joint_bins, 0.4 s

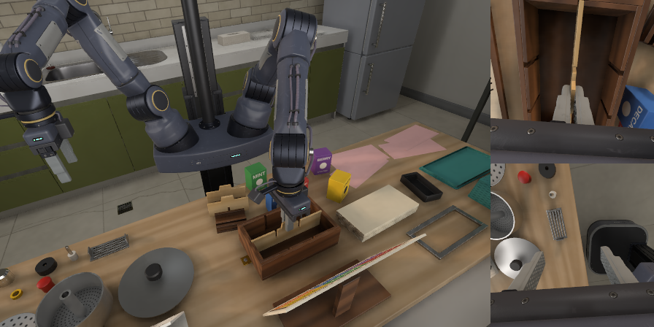R joints 37 4 21 99 -22 72 -105, 376 -382 252, 1 0 -100, -100 -8 -1, 76. L joints -13 53 -3 77 -22 56 -55, 560 107 71, 0 1 -100, -98 -17 0, 4. Torso joints 476. Base. Camera 983 -80 599, -79 17 -58, 26 96 -7

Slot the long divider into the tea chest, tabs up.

128 128 128 128 128 128 128 176 129 130 128 128 128 125 128 0 128 128 128 128
